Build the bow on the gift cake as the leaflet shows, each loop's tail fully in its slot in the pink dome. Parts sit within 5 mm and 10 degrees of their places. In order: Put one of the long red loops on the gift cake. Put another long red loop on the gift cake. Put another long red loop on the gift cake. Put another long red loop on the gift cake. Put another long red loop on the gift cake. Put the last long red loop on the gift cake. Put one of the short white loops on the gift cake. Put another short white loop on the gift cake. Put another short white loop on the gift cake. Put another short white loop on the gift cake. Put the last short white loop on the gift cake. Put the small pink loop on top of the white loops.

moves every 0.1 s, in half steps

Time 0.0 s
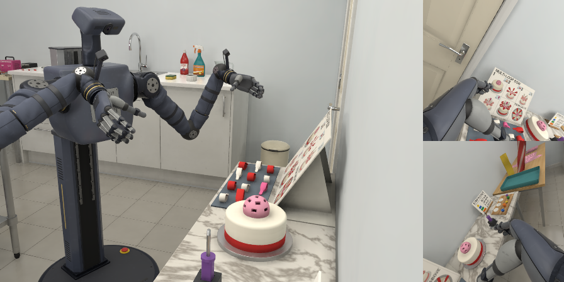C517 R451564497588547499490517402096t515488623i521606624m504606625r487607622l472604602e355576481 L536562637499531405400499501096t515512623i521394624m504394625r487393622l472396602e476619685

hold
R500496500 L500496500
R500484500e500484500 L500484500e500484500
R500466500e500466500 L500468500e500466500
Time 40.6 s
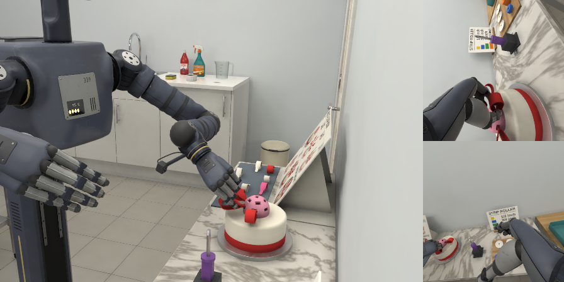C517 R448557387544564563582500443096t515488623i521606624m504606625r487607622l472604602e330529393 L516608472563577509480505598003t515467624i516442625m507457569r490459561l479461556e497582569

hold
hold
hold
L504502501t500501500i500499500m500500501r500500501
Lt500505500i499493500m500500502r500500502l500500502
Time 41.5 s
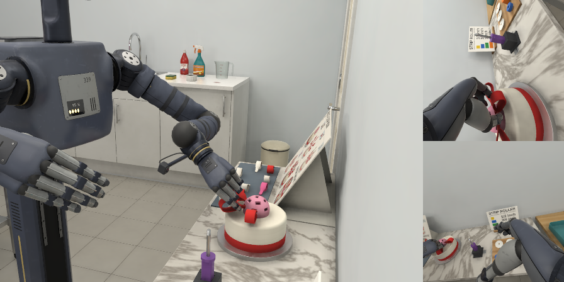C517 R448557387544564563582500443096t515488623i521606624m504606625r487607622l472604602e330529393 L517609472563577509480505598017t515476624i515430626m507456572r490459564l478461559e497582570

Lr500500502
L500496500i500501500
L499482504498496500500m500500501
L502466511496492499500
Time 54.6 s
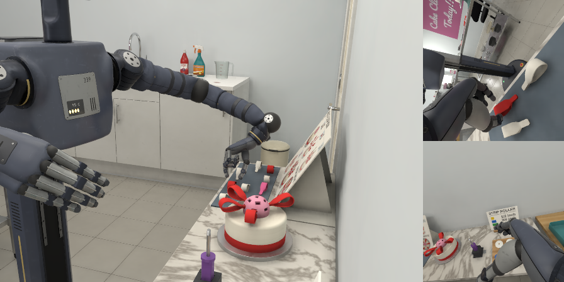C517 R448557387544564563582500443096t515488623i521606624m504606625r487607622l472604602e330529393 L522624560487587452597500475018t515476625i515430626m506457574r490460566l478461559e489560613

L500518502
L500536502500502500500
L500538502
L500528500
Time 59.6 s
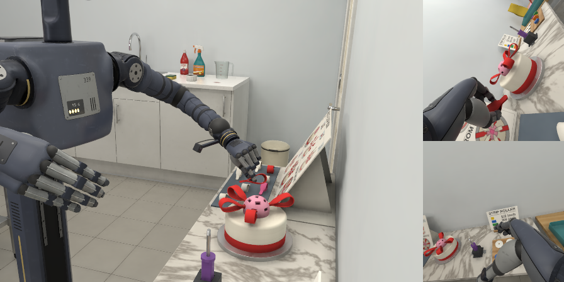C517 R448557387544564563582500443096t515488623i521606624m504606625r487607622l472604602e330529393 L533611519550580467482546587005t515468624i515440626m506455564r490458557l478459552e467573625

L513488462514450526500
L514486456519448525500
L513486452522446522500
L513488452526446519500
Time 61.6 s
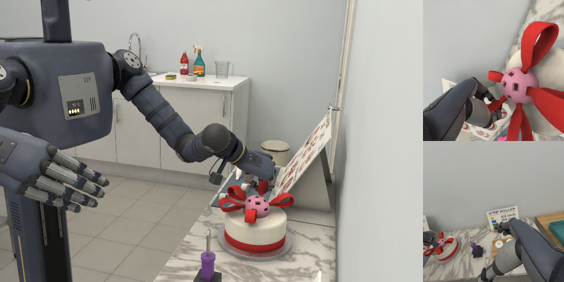C517 R448557387544564563582500443096t515488623i521606624m504606625r487607622l472604602e330529393 L537607494519580557404503528005t516468625i515440626m506455564r490458557l478459552e484596545

L495504486
L495504485
L496504483
L495504485
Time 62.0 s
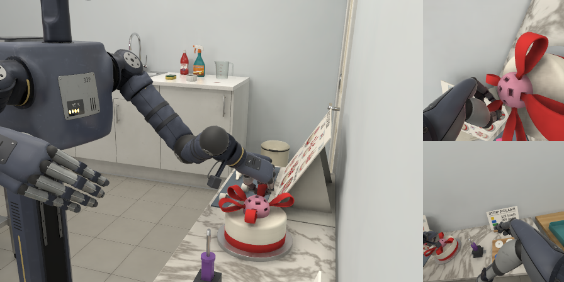C517 R448557387544564563582500443096t515488623i521606624m504606625r487607622l472604602e330529393 L536608490519580557404503528005t516468625i515440626m506455564r490458557l478459552e483596542

L497504487
hold
hold
hold
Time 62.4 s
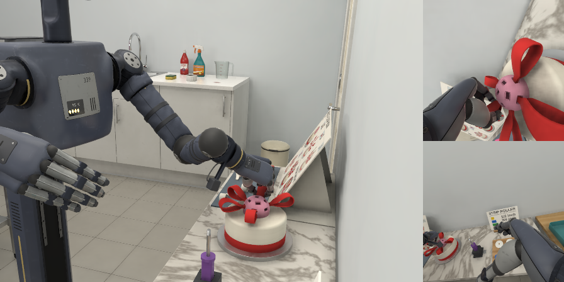C517 R448557387544564563582500443096t515488623i521606624m504606625r487607622l472604602e330529393 L536609489519580557404503528005t515468625i515440626m506455564r490458557l478459552e483596541

hold
Lt501495499i501505499
Lt500499500i500501500
Lt500501500i500499500
Lt500502500i499498500
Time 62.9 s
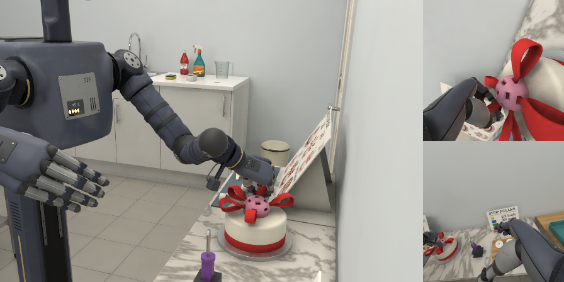C517 R448557387544564563582500443096t515488623i521606624m504606625r487607622l472604602e330529393 L536609489519580557404503528008t514470625i515438626m506455564r490458557l478459552e483596541

Lt501503500i500497500
Lt501505500i500494500m500500501r500500501l500500501
Lt501507499i500493499m500500502r500501504l500501504
Lt500504499m500503505l500501503
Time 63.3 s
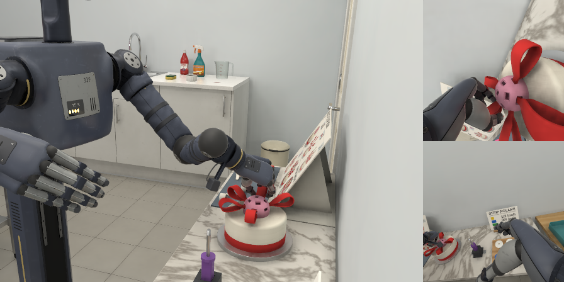C517 R448557387544564563582500443096t515488623i521606624m504606625r487607622l472604602e330529393 L536609489519580557404503528016t515475624i515432625m506455566r490459560l478460554e483596541

Lm500501504
Lr500500502l501501503
L500494502m500500502r500500502
L501476504498500500500m500500502l501501503
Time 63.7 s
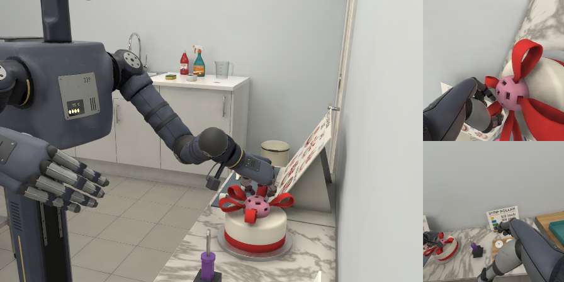C517 R448557387544564563582500443096t515488623i521606624m504606625r487607622l472604602e330529393 L536608489519580557404503528017t515476624i515430625m506457570r490459563l479461557e483596541

L504460517493500503500m500500502r500500502
L511456550486500505500m500500502r500500502l500500502
L518462582480500506500m500500502r500500502
L523472604478500507500m500500502
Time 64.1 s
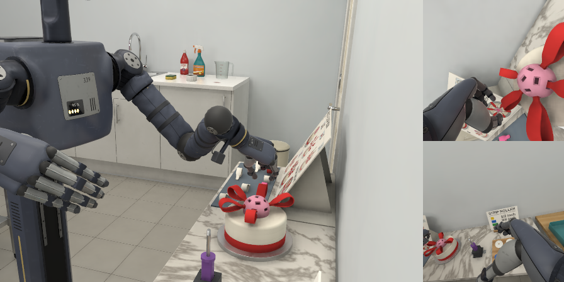C517 R448557387544564563582500443096t515488623i521606624m504606625r487607622l472604602e330529393 L538599501517586547404503528017t515476624i515430625m506457572r490459565l478461559e485596549

L525484613475500509500m500500502r500501501e497510600
L524494615475500509500
L526498615475500509500m500499502
L526504615475500509500
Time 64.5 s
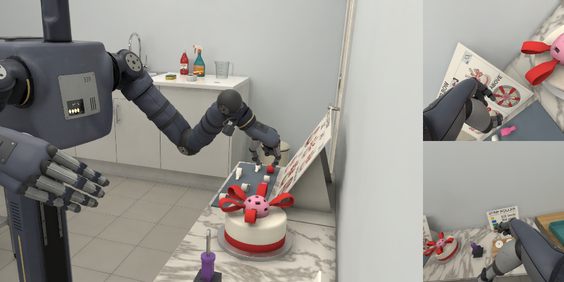C517 R448557387544564563582500443096t515488623i521606624m504606625r487607622l472604602e330529393 L544598524511595530404502528018t515476624i515430625m506457574r490460566l479461560e482599570

L526506615475498509500
L526510615476498507500
L526512615476500507500
L524516615475500509500
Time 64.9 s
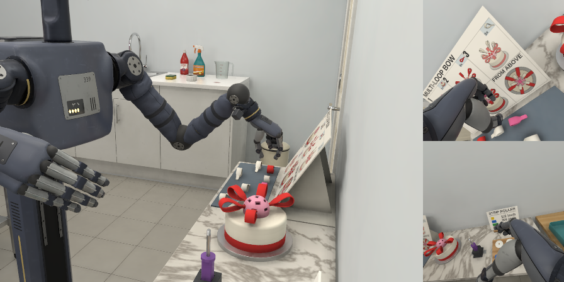C517 R448557387544564563582500443096t515488623i521606624m504606625r487607622l472604602e330529393 L549601548505599512404501528018t515476624i515430625m506456574r490460566l479461560e474600588

L525518613475500509500
L527520613476500507500
L527524613476500507500
L525528613475500509500
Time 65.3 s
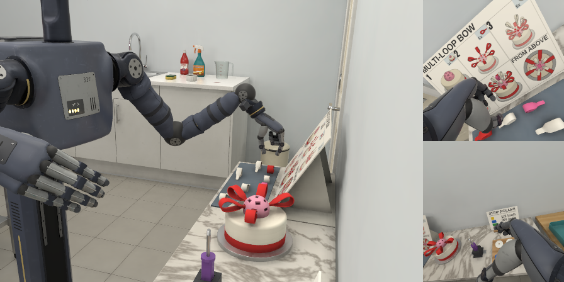C517 R448557387544564563582500443096t515488623i521606624m504606625r487607622l472604602e330529393 L554606572499600494404500528018t515476624i515430625m506456574r490460566l479461560e467599598

L525532611478498507500
L524538606485498505500
L522546598491500502500e501490515
L519552583496500501500
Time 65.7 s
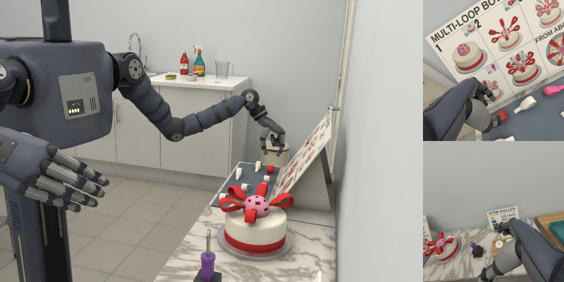C517 R448557387544564563582500443096t515488623i521606624m504606625r487607622l472604602e330529393 L559614593495598483404500528018t515476624i515430625m506456574r490460566l479461560e466597603

L514554563
L509548539
L504538519
L501520506
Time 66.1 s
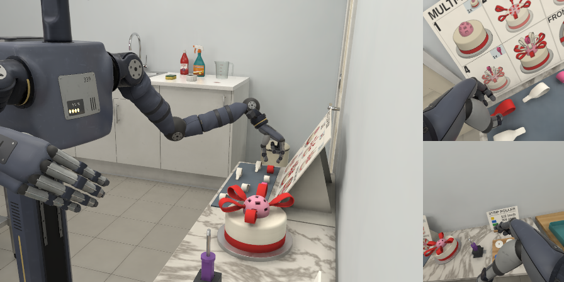C517 R448557387544564563582500443096t515488623i521606624m504606625r487607622l472604602e330529393 L561624601495598483404500527018t515476624i515430625m506456574r490460566l479461560e466596604

hold
hold
hold
L500520500t500501500
L500538502
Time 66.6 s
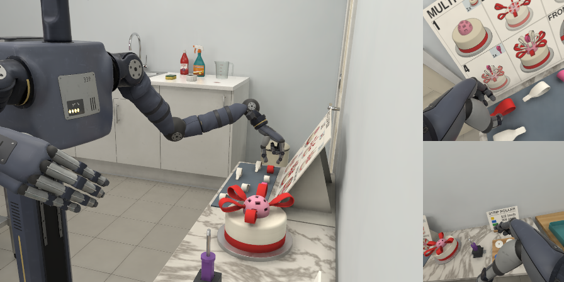C517 R448557387544564563582500443096t515488623i521606624m504606625r487607622l472604602e330529393 L561624601495598483404500527018t515476624i515430625m506456574r490460566l479461560e466597604

L500538502
L500526500
L500514500
hold
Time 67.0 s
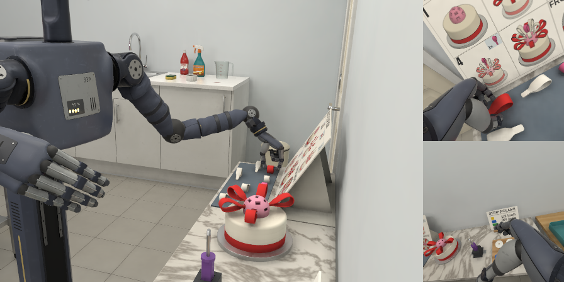C517 R448557387544564563582500443096t515488623i521606624m504606625r487607622l472604602e330529393 L561631601495598483404500527019t515477624i515430625m506456574r490460566l479461560e465598603

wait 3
Lt500497500i500503500
Lt500496500i500504500
hold
Lt500497500i500504500
